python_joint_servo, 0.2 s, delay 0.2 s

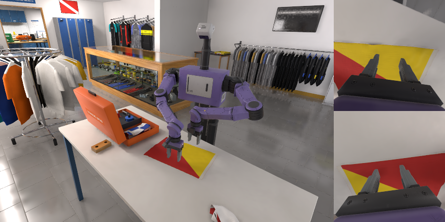R joints 72 -6 94 44 -77 -98 -101, 572 48 64, -1 0 -100, 3 -100 0, 57. L joints 77 38 75 123 -84 -92 109, 345 80 65, 1 0 -100, 12 99 0, 56. Torso joints 825. Base. Camera 1385 456 776, -79 -45 -41, -51 86 2
right.servo_j([1.255, -0.100, 1.636, 0.769, -1.338, -1.703, -1.769])
right.gripper.move(0.057)
left.servo_j([1.347, 0.666, 1.316, 2.148, -1.469, -1.608, 1.904])
left.gripper.move(0.056)
torso.move(0.825)
base.move(0.000, 0.000, 0.000)

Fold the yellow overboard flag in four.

right.servo_j([1.253, -0.151, 1.622, 0.714, -1.343, -1.672, -1.741])
left.servo_j([1.346, 0.621, 1.292, 2.158, -1.480, -1.602, 2.066])
